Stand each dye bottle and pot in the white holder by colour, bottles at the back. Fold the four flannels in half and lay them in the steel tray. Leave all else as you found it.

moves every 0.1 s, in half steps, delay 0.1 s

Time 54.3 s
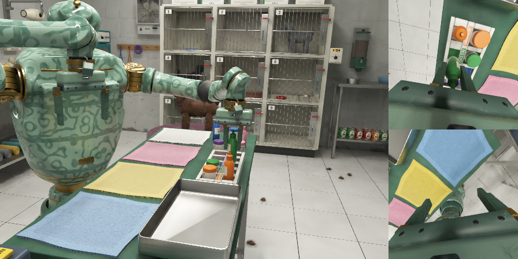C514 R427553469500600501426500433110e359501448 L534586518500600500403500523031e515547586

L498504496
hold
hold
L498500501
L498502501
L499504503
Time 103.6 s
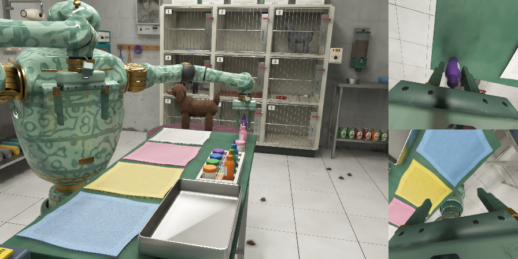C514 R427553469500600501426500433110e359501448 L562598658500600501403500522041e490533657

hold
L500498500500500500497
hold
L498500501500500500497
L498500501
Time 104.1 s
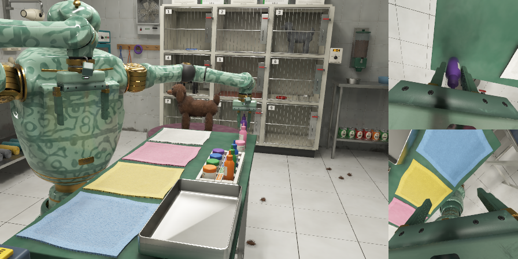C514 R427553469500600501426500433110e359501448 L562598658500600501403500522032e490533657

L500500500500500500497
L500498500
L500498500500500500497
hold
L498498501500500500497
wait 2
L499478498
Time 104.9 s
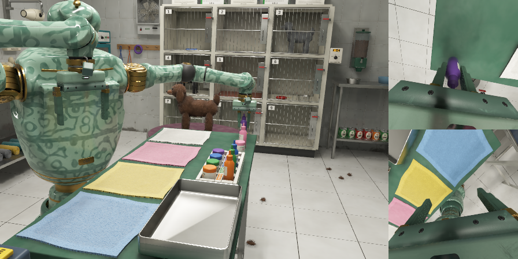C514 R427553469500600501426500433110e359501448 L562598658500600501403500522031e490533657

L499454498
L498432501
L498418501498502501500e496498500
L498408501
L497402495
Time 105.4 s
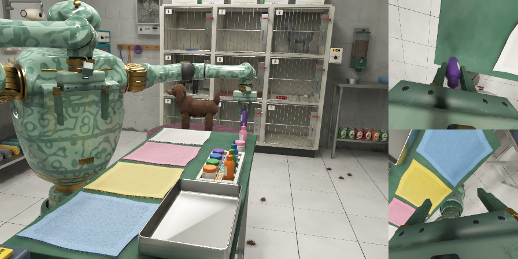C514 R427553469499600501426500433110e359502448 L562582658500600500403500523031e490532657

L492412473
L486430447
L483458422
L480484406
L477498398
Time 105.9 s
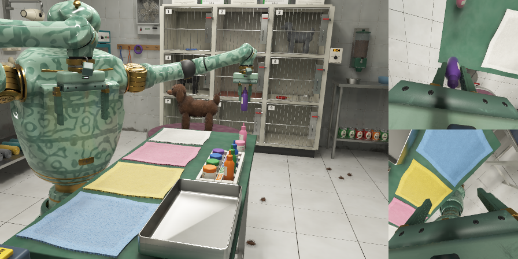C514 R427553469500600501426500433110e359501448 L560564647501600500403501523031e491529656

L475500399
L475500399
L477500398
L476500396
L477500398
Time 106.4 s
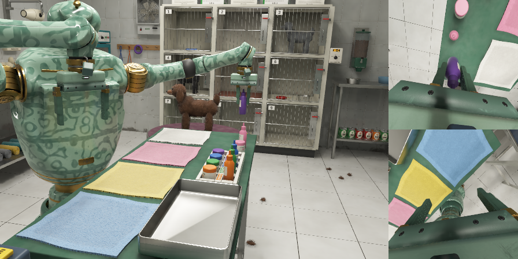C514 R427553469499600501426500433110e359501448 L554564620501600501403501523031e493529654

L477502400
L477504400
L477508400
L478514402e537518452
L479522404498500501500e532514450
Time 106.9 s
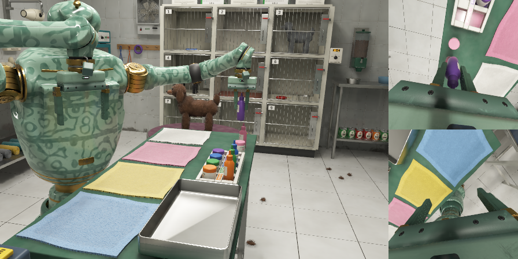C514 R427553469500600501426500433110e359501448 L549565592501600501403501523031e503534643

L480526406
L480530406
L480528406
L479532408
L482538414
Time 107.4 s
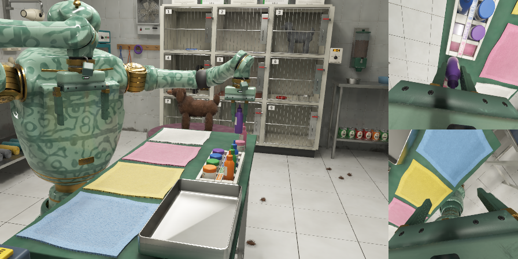C514 R427553469499600501426500433110e359501448 L544573566501600500403501523031e512539627

L484546428
L486550447
L490546465498500501500
L493534477
L497518488
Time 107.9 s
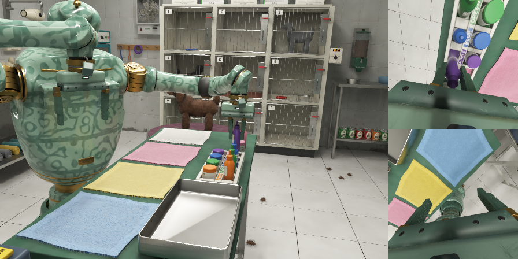C514 R427553469500600501426500433110e359501448 L540586548500600500403500523031e515547613

hold
hold
hold
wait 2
L498500501
L498502501
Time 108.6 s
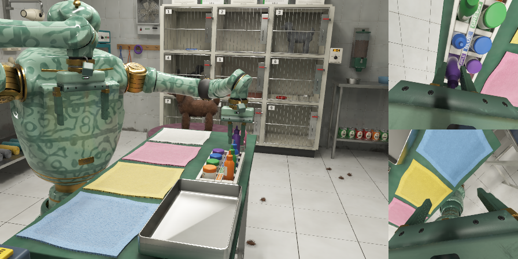C514 R427553469500600501426500433110e359501448 L540588547500600499403500523031e515547613

L500504500
L498508501
L498510501503500501500
L499510503
L500508500500500500500
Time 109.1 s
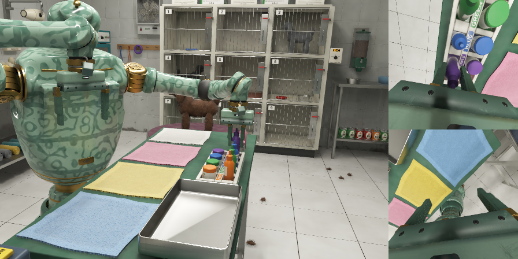C514 R427553469500600501426500433110e359501448 L540590547500600501403500523031e515548613

L501508502
L498510501
L498510501
L500510500
L500510500
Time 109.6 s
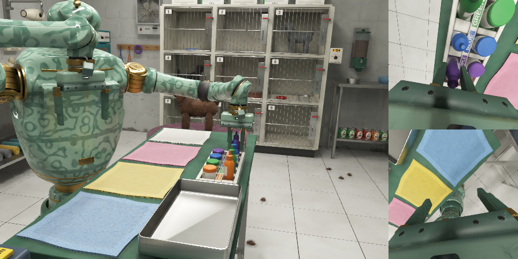C514 R427553469500600501426500433110e359501448 L540593547500600500403500523031e515549613

L498510501
L498508501
L501508502
L500510500
L498510501
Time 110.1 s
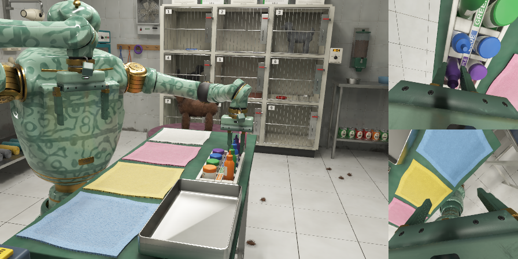C514 R427553469500600501426500433110e359501448 L540596547500600500403500523031e514550613

L498506501
L498498501
hold
hold
hold
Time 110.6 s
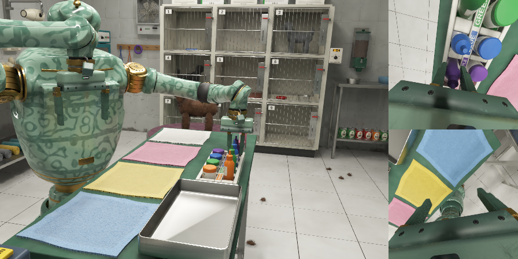C514 R427553469500600501426500433110e359501448 L540597547500600500403500523031e514551613

hold
hold
L501498502500500500512
hold
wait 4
L498478501
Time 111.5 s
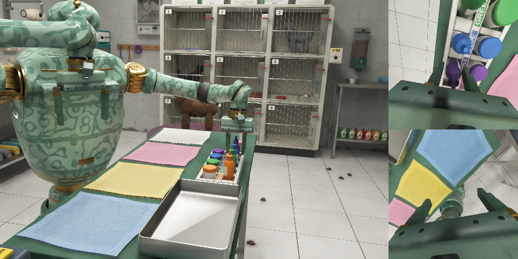C514 R427553469500600501426500433110e359501448 L540597547500600500403500523043e514551613

L498454501
L498430501
L499420507500500500506
L507428534
L514444562500500500507
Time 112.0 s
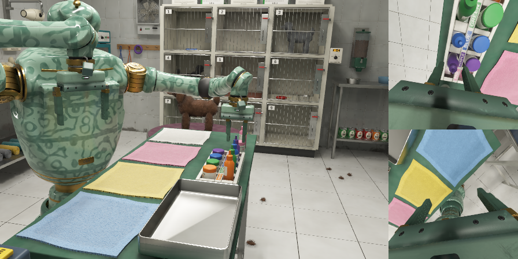C514 R427553469500600501426500433110e359501448 L540583547500600500403500523049e515545613

L518472586
L519496597500500500507
L521510601
L522516598
L518526582
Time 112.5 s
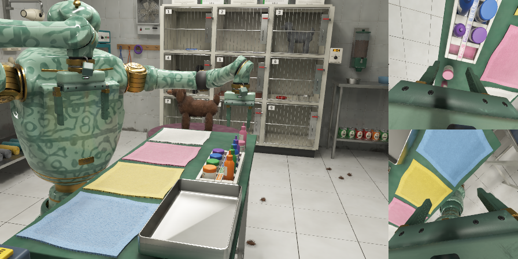C514 R427553469500600501426500433110e359501448 L545577570500600500403500523063e510539631

L515536566
L510536546
L507530530
L502518514
L500506504499500498500
